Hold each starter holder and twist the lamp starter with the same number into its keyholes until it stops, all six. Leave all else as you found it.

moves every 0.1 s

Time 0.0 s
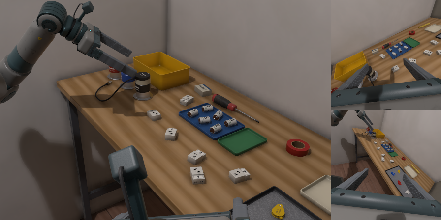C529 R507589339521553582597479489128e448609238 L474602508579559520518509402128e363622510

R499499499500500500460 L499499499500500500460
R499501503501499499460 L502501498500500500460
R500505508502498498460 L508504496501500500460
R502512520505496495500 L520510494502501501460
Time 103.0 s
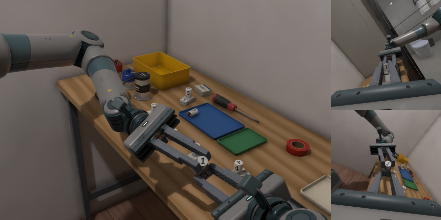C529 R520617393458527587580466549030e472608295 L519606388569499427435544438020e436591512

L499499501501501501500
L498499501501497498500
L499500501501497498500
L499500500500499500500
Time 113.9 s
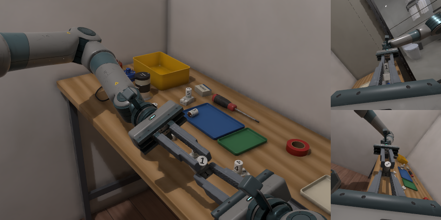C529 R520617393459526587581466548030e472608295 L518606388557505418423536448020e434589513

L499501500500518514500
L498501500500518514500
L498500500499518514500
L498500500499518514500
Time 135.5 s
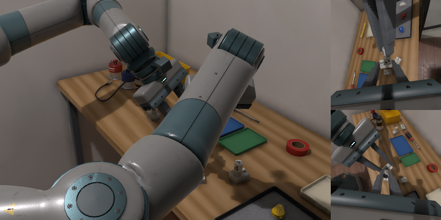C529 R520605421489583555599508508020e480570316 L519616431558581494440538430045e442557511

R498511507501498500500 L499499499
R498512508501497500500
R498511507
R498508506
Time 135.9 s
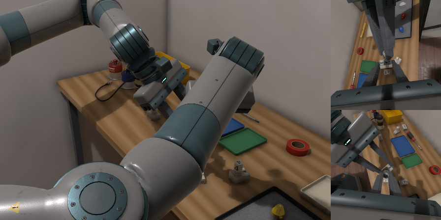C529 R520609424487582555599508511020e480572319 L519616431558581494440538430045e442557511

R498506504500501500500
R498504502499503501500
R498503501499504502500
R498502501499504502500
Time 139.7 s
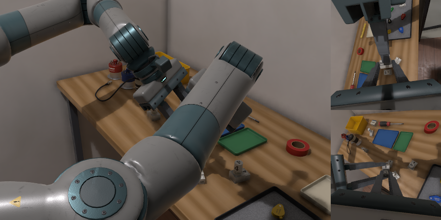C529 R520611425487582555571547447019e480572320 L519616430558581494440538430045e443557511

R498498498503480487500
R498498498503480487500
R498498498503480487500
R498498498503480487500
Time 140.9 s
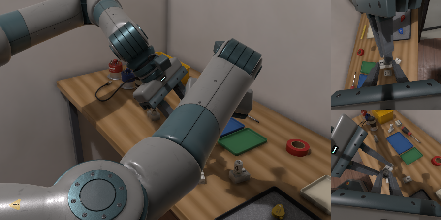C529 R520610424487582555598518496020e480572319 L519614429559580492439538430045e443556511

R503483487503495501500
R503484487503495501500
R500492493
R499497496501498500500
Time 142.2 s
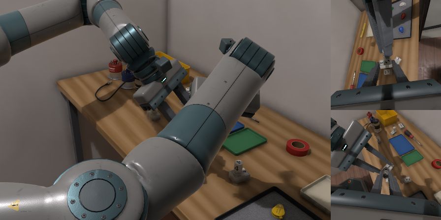C529 R521608423483581557598520502019e480571319 L519616431558581494440538430045e442557511

R497510507
R497507505500500499500
R497505504500501500500
R498504503500503501500
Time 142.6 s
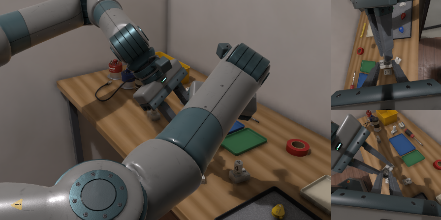C529 R520611425483581557598519502019e479573321 L519616431558581494440538430045e442557511

R498503502500503502500
R498502501499504503500
R498502501
R498501500499503502500
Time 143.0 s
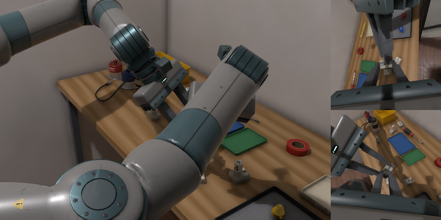C529 R520612426483581557598522498019e479573322 L519616431558581494440538430045e443557511

hold
hold
R499500499
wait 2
R499500499500503502500
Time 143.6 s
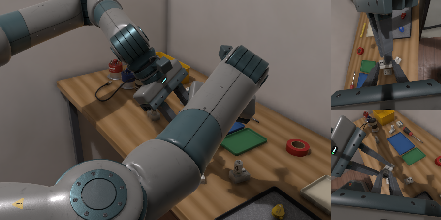C529 R520612426483581557597523497019e479573322 L519616431558581494440538430045e443557511

R499500499499506504500
R499500499498511507500
R499500499497515510500
R499500499496518512500
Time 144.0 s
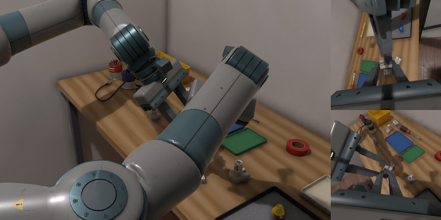C529 R520612426483580557595530486019e479573321 L519616431558581494440538430045e443557511

R499500499496519512500e500503506
R500500499495519512500
R500500499496519512500
R500500499496520513500
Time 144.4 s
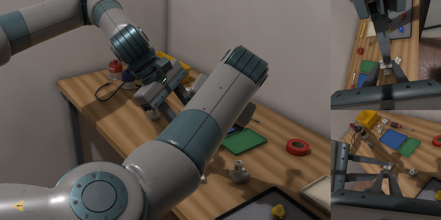C529 R521612426484581557584542465019e479574322 L519616431558581494440538430045e443557511

R500500499496520513500
R500500499495519513500
R500500499495518512500
R499500499496517510500
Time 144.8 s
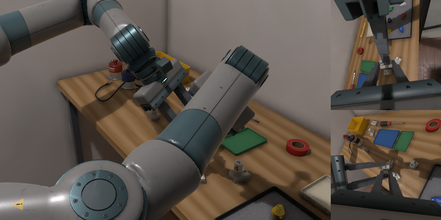C529 R521612426484581557567551446019e479573322 L519616431558581494440538430045e443557511

R499500498497515509500
R500499497497512507500
R500499497498508505500
R501497497498505503500
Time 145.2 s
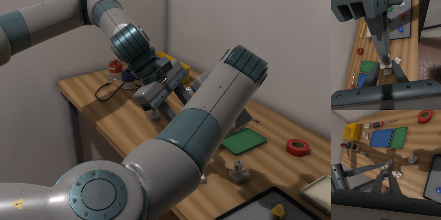C529 R521612425484581556555555437020e479573321 L519616431558581494439538430045e443557511

R500497497 L498498500500499499500
hold
hold
hold
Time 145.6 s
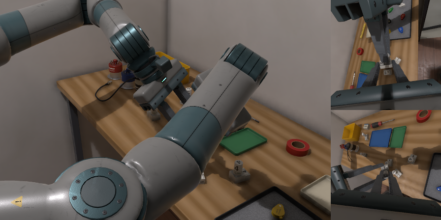C529 R521611425484581556553555435020e479572321 L519616430558581493439538430045e443557511

R500498498500501500510
hold
hold
R499498499
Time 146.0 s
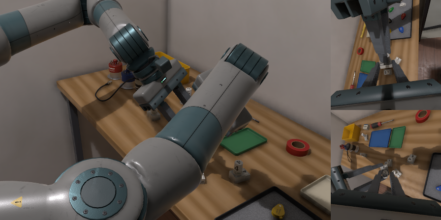C529 R521611425485582556552555434030e479572321 L519616431558581494440538430045e442557511

R499498498
R499496497
R499494496
R499494496 Le501506500
Le502514499
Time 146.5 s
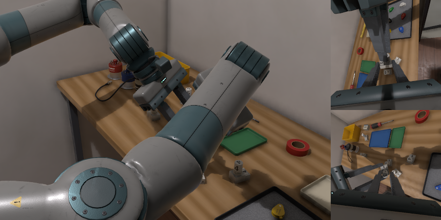C529 R521610424485582556552555434030e479572321 L519616431558581494440538430045e443557511

Le501520501
Le501523501
Le502524500
Re499501504 Le502525499
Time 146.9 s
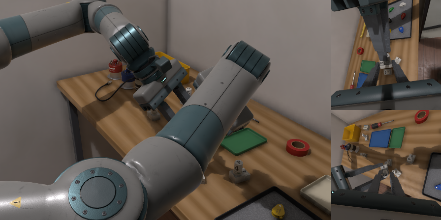C529 R521610424485582556552555434030e479572320 L519616431558581494440538430045e443564511

Le503525497
Le501525499
Le502525497
Le502527496
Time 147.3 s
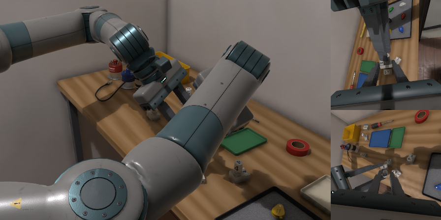C529 R521610424485582556552555434030e479572321 L519616431558581494440538430045e443572510

Le503527495
Le503528494
Le502527495
Le502527494
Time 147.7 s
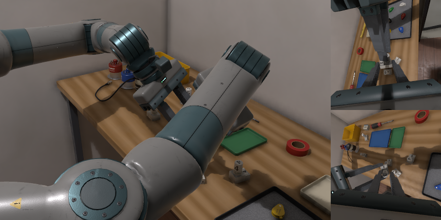C529 R521610424485582556552555434030e479572321 L519616431558581494440538430045e444581509

Le503528492
Le504530490
L500499500e504532488
Le504533487
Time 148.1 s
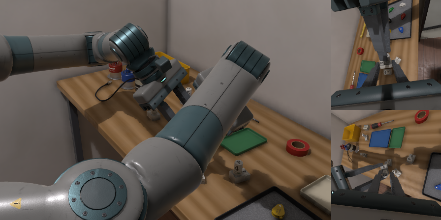C529 R521610424485582556552555434030e479572321 L519616431558581494440538430045e445590506

Le504533485
Le505534483
Le505535481
Le505535479
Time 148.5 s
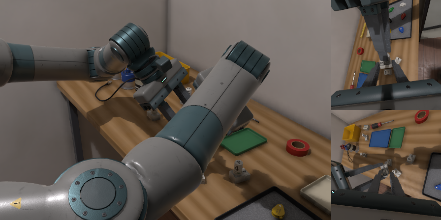C529 R521610424485582556552555434030e479572321 L519616431558581494440538430045e446601501

Le506535476
Le506535475
R499497498 Le505532477
R500491494 L498498499498500499500
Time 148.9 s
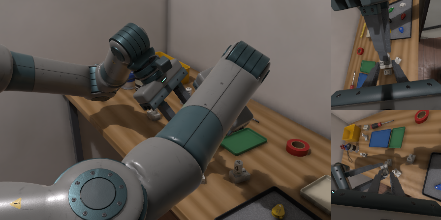C529 R521610424485582556552555434030e479572321 L519616431558581493440538430045e448613493

R501486490 L498498498495500499500e493506502
R501485489 L497497498490500498500e482497516
R501487491 L495497499485501498500
L494498502481501498500
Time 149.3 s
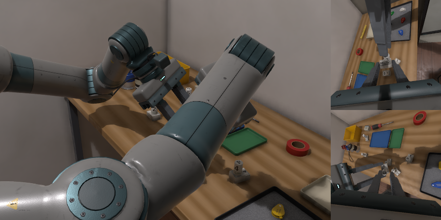C529 R522606421485581556552555434030e480570318 L519616430559579486440532426045e443614496

L492500507478501497500
L490502514477501496500
L487503522478499495500
L485505528481497495500e432519519
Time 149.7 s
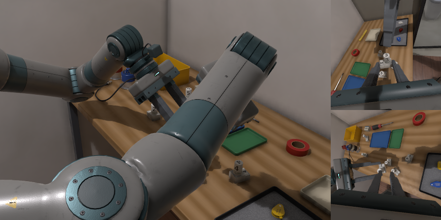C529 R522605421485582556552555434030e480569318 L516616435562571465440514421045e425618505

L485507533483495495500e439534501
L484513540486492494500e439545487
L482520547488488494500e435549480
L481526553492484494500e432545476
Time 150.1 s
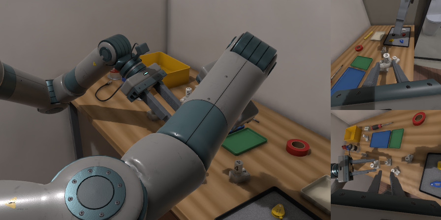C529 R523605420485581556552555434030e480569318 L511620447569559458447502415045e403631504

L481531555495482494500e434541472
L483536552497481494500e439539466
L485541549498481494500
L488541540499483495500
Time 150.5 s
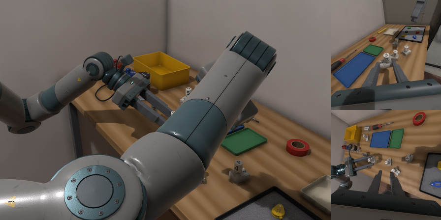C529 R522605421485582556552555434030e480569318 L505632466580551470466500406045e381644494

L491537530500487496500
L494529517500491498500
L497519508
L499511502
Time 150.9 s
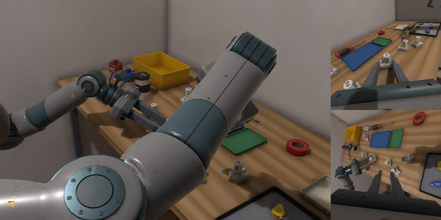C529 R522605421485582556552555434030e480569318 L503642474585548480477500403045e371651484

L500505500500500500514
L499503499500500500500
hold
hold
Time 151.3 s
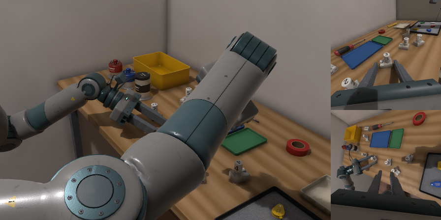C529 R522605421485582556552555434030e480569318 L503645474585548481478500402059e370652484

hold
hold
R498499499500500500540 L498494499
R498499499500500500540 L496488500
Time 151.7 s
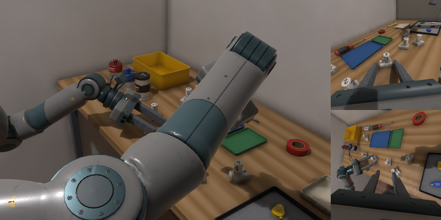C529 R522605421485582556552555434060e480569318 L503644474585548481478500402059e370652484

R498499499500500500536 L491476501
L487464502
L482451503
L479443503
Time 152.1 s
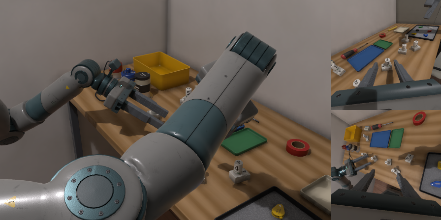C529 R522605421485582556552555434080e480569318 L498632475585548481478500402059e371648488

L475440504
L473443505500500500522
L475454504
L480467503
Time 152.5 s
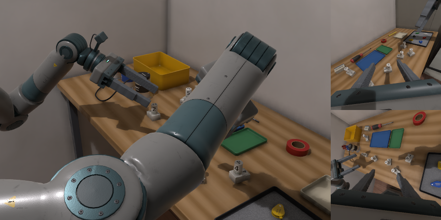C529 R522605421485582556552555434080e480569318 L490614477585549481478500402081e371640497

L487481501
hold
hold
hold
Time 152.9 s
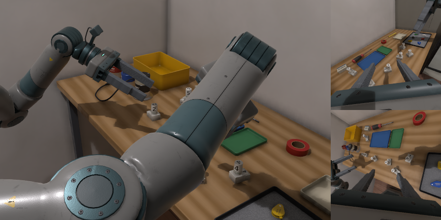C529 R522605421485582556552555434080e480569318 L488611477585549481478500402081e371638499

hold
hold
hold
hold
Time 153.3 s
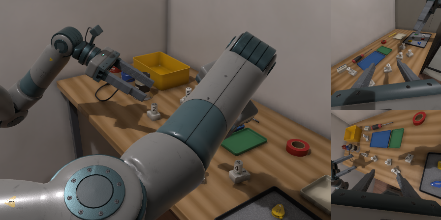C529 R522605421485582556552555434080e480569318 L488611477585548481478500402081e371638499

hold
hold
hold
hold
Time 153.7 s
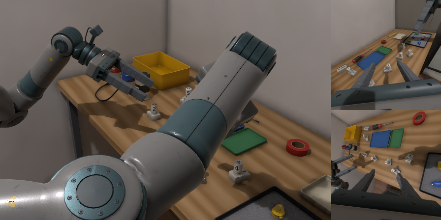C529 R522605421485582556552555434080e480569318 L488611477585548481478500402081e371638499

hold
hold
hold
hold
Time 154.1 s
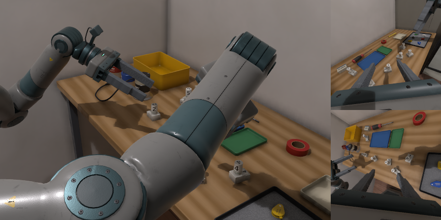C529 R522605421485582556552555434080e480569318 L488611477585548481478500402081e371638499

hold
hold
hold
hold
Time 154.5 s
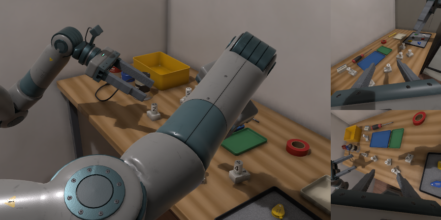C529 R522605421485582556552555434080e480569318 L488611477585548481478500402081e371638499

done
